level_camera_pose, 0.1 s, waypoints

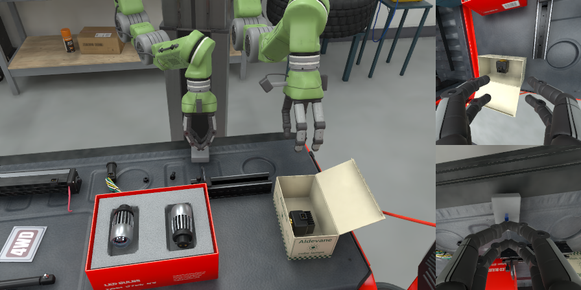R -42 630 736, 2 95 -31, 100 -1 4, 0, tips 19 -5 145, 18 4 145, -18 5 147, -18 -4 147. L 184 484 581, 5 94 -34, -9 34 93, 63, tips 18 40 147, 18 -40 147, -18 -39 147, -18 39 147. Camera 686, 1 65 76, 100 -1 0
R490658434502595469600499504000t500500500i500500500m500500500r500500500 L546621395505594466491534593063t500500500i500500500m500500500r500500500

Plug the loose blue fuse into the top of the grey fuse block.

R489658434501595469600500504000t500528481i500459467m500456464r500544464 L546621396505594466491534594063
